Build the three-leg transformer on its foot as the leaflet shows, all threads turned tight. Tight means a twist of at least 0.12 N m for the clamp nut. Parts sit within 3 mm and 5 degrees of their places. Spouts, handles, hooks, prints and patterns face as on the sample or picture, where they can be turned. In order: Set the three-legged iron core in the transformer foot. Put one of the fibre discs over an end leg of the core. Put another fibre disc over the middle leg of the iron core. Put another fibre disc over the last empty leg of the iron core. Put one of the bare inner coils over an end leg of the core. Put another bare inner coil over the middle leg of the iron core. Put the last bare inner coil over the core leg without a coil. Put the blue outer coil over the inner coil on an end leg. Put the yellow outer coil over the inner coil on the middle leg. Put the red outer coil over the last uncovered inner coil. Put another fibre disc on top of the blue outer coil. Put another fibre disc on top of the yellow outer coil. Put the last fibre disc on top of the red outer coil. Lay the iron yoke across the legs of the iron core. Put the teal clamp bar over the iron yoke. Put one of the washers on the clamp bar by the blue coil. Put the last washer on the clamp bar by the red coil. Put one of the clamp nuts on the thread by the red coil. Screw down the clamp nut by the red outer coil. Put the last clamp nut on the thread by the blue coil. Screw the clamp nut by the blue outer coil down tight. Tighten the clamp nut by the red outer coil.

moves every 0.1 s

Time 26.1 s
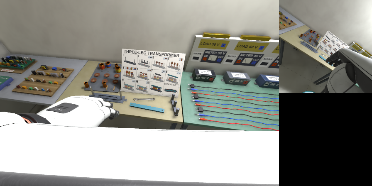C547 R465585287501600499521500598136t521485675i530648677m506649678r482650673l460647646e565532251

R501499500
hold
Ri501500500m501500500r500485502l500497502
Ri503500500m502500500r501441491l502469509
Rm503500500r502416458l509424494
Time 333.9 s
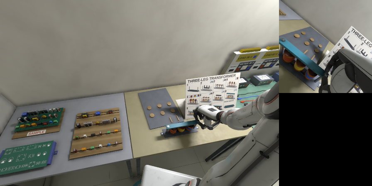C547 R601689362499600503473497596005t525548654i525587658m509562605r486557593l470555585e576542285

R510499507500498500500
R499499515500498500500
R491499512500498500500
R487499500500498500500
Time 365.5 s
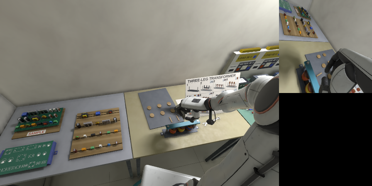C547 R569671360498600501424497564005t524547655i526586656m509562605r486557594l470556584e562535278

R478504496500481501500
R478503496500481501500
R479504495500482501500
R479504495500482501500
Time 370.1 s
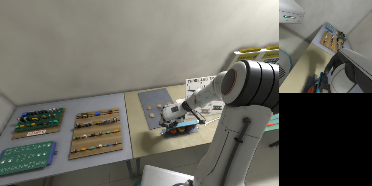C547 R547689354497600499400497496000t524552654i526578657m509562600r486558589l470557580e562545299

hold
R500500500500504501500t501508496i501492495m500500498l500500499
R501500500500512501500
R501500500500517500500t501510496i502491495r500501498
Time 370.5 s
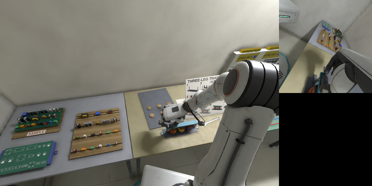C547 R547689354496600499400496508000t524552654i526578657m509562598r486558588l469557579e562544298

R501500499501519500500
R501500499501519500500t501511496i502490495m500500499l501500499
R501500499500518500500
R501500499500518500500t502512495i502488494m500500498r500500499l501500499
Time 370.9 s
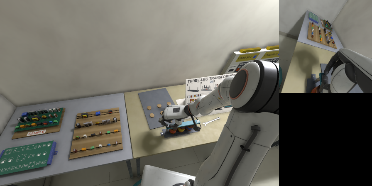C547 R547689354496600500406497535000t524552655i526579657m509562597r486559586l470557578e562541293

R501500499501518500500
R501500499501518500500t502513494i503487493r500501498l500501499
R500500499501518500500
R500500499500518500500t501514493i502486492m500500499l500501499
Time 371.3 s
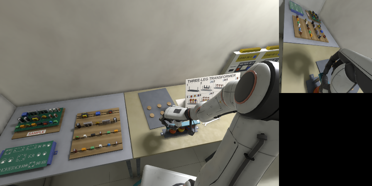C547 R548689354496600501420497560000t525552655i528578657m509562596r486559585l469558577e560538287

R500500498500518499500
R500500498500517499500t501515492i501485491m500501498r500500499l501500499
R501500499501514500500
R501500499501511500500t503517491r500500499l501500499
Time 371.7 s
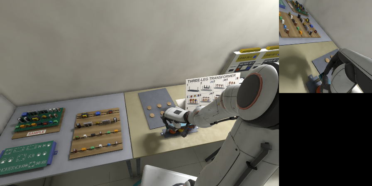C547 R548689354497600502436497577000t524552655i526578657m509563594r486559584l470558576e558536283

R501500499500508499500i504484490m500500499r500501499
R500500499500506499500
R500500498500505500500t502518490i502483489m500500499r499501499l500500499
R499500499501505500500
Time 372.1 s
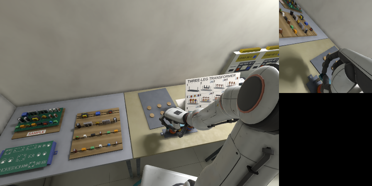C547 R548689354497600501444497583000t522553654i531578657m509563593r486560583l469558575e557535281

R500500500501504500500t506520490i495483490m500500499r500500498
R502500500500503500500
Rt506522489i504480488m500500499l501501499
Rt505522488i504479487r500501499
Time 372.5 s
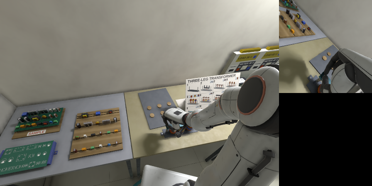C547 R548688354498600502447497585000t523552655i526579658m509563592r486560582l469558574e556535280

hold
Rt505523487i504478486m500501499r499501499l500500499
R500500499500500500500
Rt505524486i504477485m500501498r499500499
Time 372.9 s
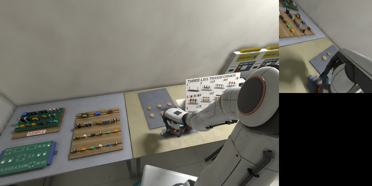C547 R548688354498600502448497585000t523552655i526579658m509564591r485561581l469559573e556535280

hold
hold
Rt503515492i503486492
Rt501503499i501497499m500500501
Rt500499500i500501500
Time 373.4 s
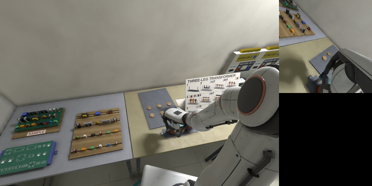C547 R548688354498600502448497585000t524552655i526579658m509564590r485561580l469559573e556535280

Rt500498500i499502500
Rt500497500i499503500
Rt500496500i500503500
Rt500496500i499507500m500498504r500499502l500499502
Rt500498499i499505499m500498509r501499502
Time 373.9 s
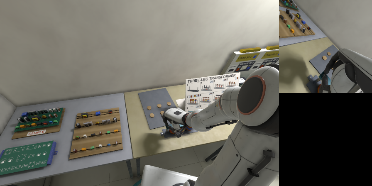C547 R548689354498600502448497585004t524548655i526583657m509564591r485560581l469559574e556535280

Rm500498511r501498509l500498507
Rt501500500i500500499m499500509r501500506l500499505
Ri500499500m499499505r500499504l501499503
Rm499500503r499500503l501500502
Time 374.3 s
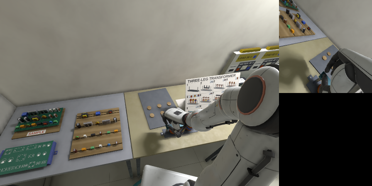C547 R548689354498600502448497585006t524547655i525587657m509562603r486559588l468557579e556535280

Rt500501500m500500502l501500502
Rm500501502r500500503l501500502
Rr500500503l501500502
R500499500500497500500l501500502
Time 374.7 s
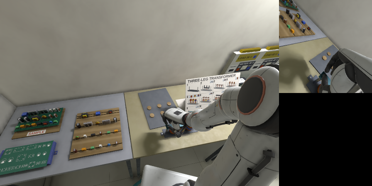C547 R548689354498600502448497585005t524548655i525586657m509562605r486558591l469556582e556535280

R500500500501491500500r500499502l500500502
R500500501501486500500l500499502
R500501500500483500500r500499501
R500500500499483500500
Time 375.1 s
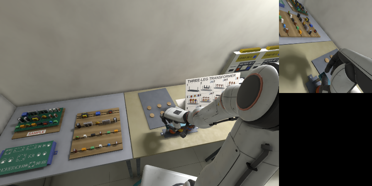C547 R548689354498600502432497574005t524548655i525586657m509562605r486557594l469556584e558536283

R500500499499483501500
R500499500500483501500
R500500500500483500500l501500500
R500500500500483500500
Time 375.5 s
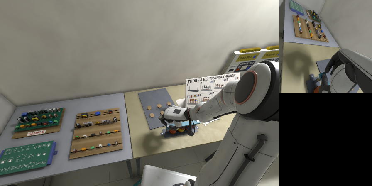C547 R548689354497600502416497554005t524548655i525586657m509562605r486557594l469555585e560539288

R499500499499484501500
R500499499499484501500
R500499500500483500500
R500500500500484500500
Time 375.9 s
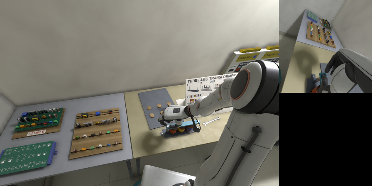C547 R547689354497600501405497531005t524548655i525586657m509562605r486557594l470555585e562541292

R499500500499485500500
R500500500499488500500
R500500499500494500500
R500499499
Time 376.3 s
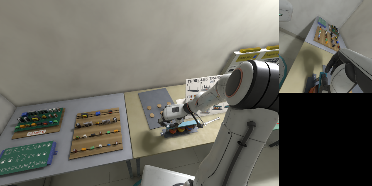C547 R547689354497600500401497514005t524548655i525586657m509562605r486557594l470555585e562543296

hold
hold
Rt500504500i501495500
Rt500505500
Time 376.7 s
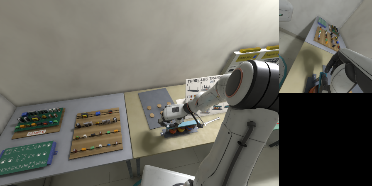C547 R547689354497600500401497514002t524550655i526584657m509562605r486557594l470555585e562543296

Ri501494500
Rt500503500i500494500
Rt500498500i500494500
Ri500497499
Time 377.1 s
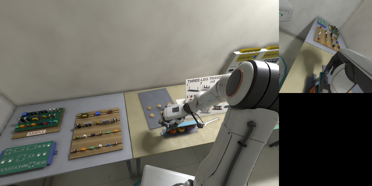C547 R547689354497600500401497514000t524551655i526579658m509562605r486557594l470555585e562543296

Rt501503498i501496497m500500499r500500499l500500499
Rm500500498r500500497l500500498
Rt501505498i501496498m500500497
Rm500500497r500500497l501501498
Rt500505498i500495498r500501498l501501498
Rm500500498r500501498
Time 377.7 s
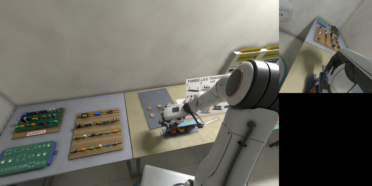C547 R547689354497600500401497514000t524552654i526578657m509562601r486558590l470556581e562543296

Rt501506498i501494497m500500498r500501498l500500498
hold
Rt501507497i501493496m500500498r500500498
R500500499500501500500
Rt501508496i502491495l500500499
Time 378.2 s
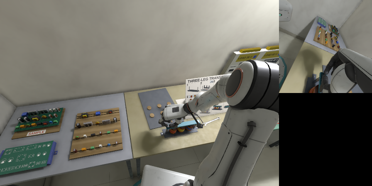C547 R547689354497600500401497515000t524552655i526578657m509562599r486558588l470556580e562543296

R500500499500501501500
R500500499500501501500t501510496i502490495m500500499r500501499
R500500499500501500500
R500500499500501500500t501511495m500500498r500501498l501501499
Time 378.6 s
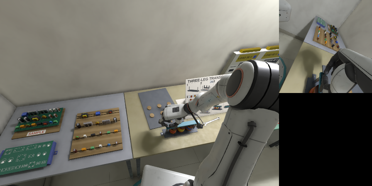C547 R547689354496600500401496516000t524552655i526578657m509562598r486559587l469556579e562543296

R500500499500502500500i502489494
hold
R500500499500502500500t502513494i502488493m500500499l500500499
R500500499500504500500
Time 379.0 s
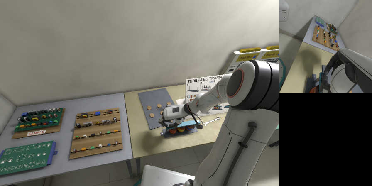C547 R547689354496600499402496520000t524552655i526578657m509562596r486559586l470557577e562543295

R500500499501506500500t502514493i502487492m500500498r499500499l500500499
R500500499501506500500
R500500499500506500500t503515493i503486492r500501498l501501499
R500500499500506500500i503485491m500501499r500501498l501501499
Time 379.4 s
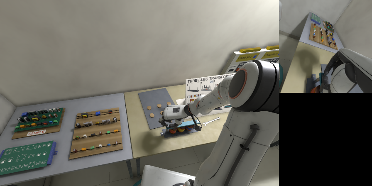C547 R547689354496600500404496528000t524552655i526578657m509562595r486559584l469558576e562542294

R500500499500506500500t503516492m500501499l501501499
R500500499500506500500t503517492i503484491l500500499
R500500499500505500500i503483490m500500499
R500500499500505500500t503518491r500500499
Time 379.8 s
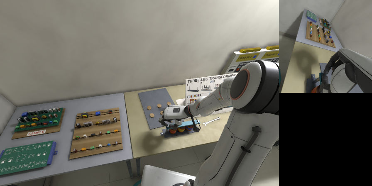C547 R547689354496600500407497536000t525552655i531577657m509563593r486560583l469558575e562541292

R500500499500506500500i503482489m500500499l501500499
R500500498501506500500t503519489m500500499r500501499
R500500499501506500500t505520489i497483489
R501500501500505499500
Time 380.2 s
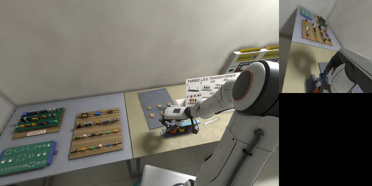C547 R547689354496600501410496544000t523552655i526578657m509563592r486560582l470558575e561540290

R501500500500507500500
R501500500500510500500t505522488i504480487m500501498r499500498l500501499
R501501499500513500500i504481487r499501498
R501500499501514500500t505523487i504479486l500501498
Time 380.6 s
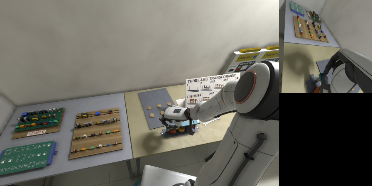C547 R548689354496600501419497558000t524552655i527578657m509564591r485561581l469559574e560539288

R500500498501514500500i504479486m500500499
R500501498500514499500t505524487r500500499
R500500499500513499500i504478485m500500499
R501500499500513500500
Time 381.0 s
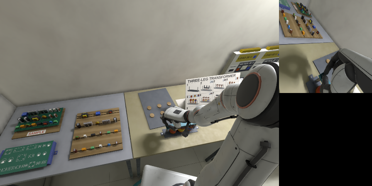C547 R548689354497600501432497573000t523552655i526578657m509564590r486561580l469559572e558536284

R501500499501514500500
R501500499501514500500
R500500499500512500500
hold
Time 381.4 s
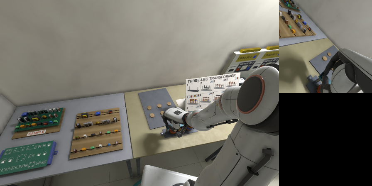C547 R548689354498600502446497584000t523552655i526578657m509564589r486561580l469559572e556535281

R500500499500502500500
hold
R500499499500500500500
hold
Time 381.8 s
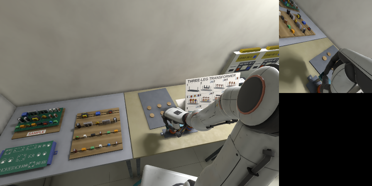C547 R548689354498600502447497584000t523552655i526578657m509564589r486561580l469559572e556535280

hold
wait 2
R500500499500506500500
R500500498500511500500
R500500498500508500500
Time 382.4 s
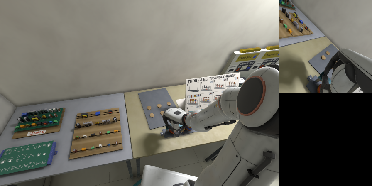C547 R548689354497600502453497588000t523552655i526578657m509564589r486561580l469559572e555534279

hold
R500501498500501500500
Rt507524486r500501499
hold
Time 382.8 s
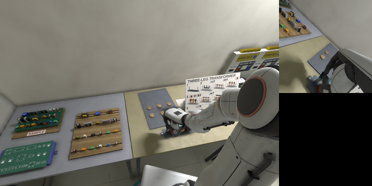C547 R548689354497600502455497589000t523552655i526578657m509564589r486561580l469559572e555534279

R500499499500500500500
hold
hold
hold
R500499499500500500500
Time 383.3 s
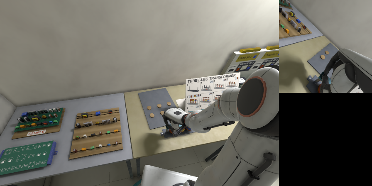C547 R548689354497600502455497589000t523552655i526578657m509564589r486561580l469559572e555534279

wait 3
Rt507523487i505479487
Rt503512494i502490494
Rt500499500i500499500
Ri500501500
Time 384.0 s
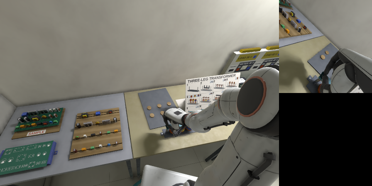C547 R548689354497600502455497589000t523552655i526578658m509564589r486561580l469559572e555534279

Rt500498500i500502500r501500500l499500500
Rt500497500i500503500
Rt500496500i499505500m500500502r500499501l500499501
Rt501496500i499506500m500499508r500496504l502498505
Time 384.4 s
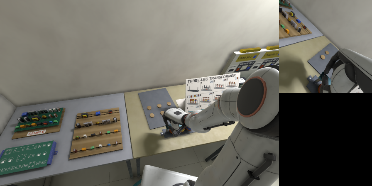C547 R548688354497600502455497589003t523549655i526581658m509564590r487561580l468559572e555534279

Rt501499500i499505499r499497509l502497507
Ri500502499m499500509r499500507l501499504
Rm500500503r500499505l501497505
Rt501500500m500500503r500500503l501498504
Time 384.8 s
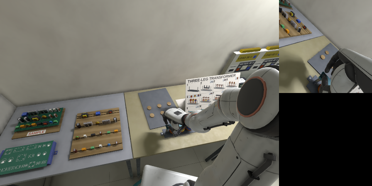C547 R548688354497600502455497589006t523548655i525586657m509563599r486558588l469556579e555534279

Rm500500503r500500503
Rr500500503l501500502
Rm500500503r500500503l500501502
Ri500501500m500500503
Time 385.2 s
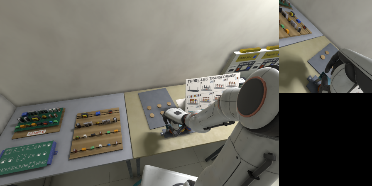C547 R548688354497600502455497589006t524547655i525586657m509562603r486558592l470555583e555534279

R500494499t500494500i499506500r500499502l500501502
R501485499501501499500t499488501i498511500m500500502
R501473499t498484502i497515502
R500461499t495485509i497515510
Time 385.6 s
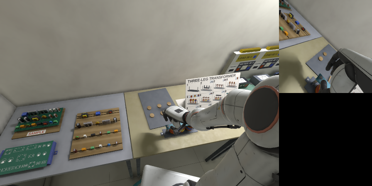C547 R548680354498600503456497590026t523534657i523599658m509562605r486557594l470556585e553532272

R500454499t497490509
R501453499
R501463499499500501500t498499502
R500477500t498500501
